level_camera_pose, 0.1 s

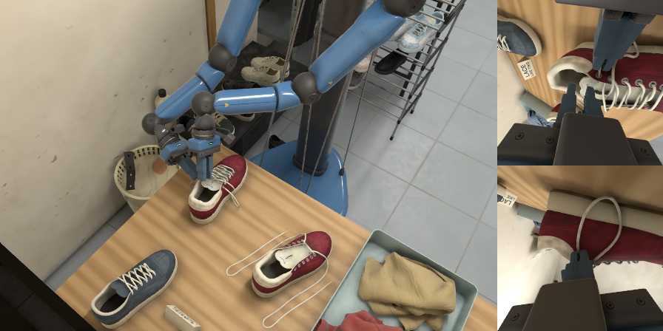R -151 1141 793, 65 29 -70, 54 48 70, 2. L -116 1099 759, -1 82 -58, 61 46 65, 16. Base. Camera 2039, 1 81 59, 100 -2 0
R462785448565529430554548570002 L471775440499582442561546565016 B500500500

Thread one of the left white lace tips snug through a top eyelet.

R462785448565529430553548570000 L472777441499582442560547565016
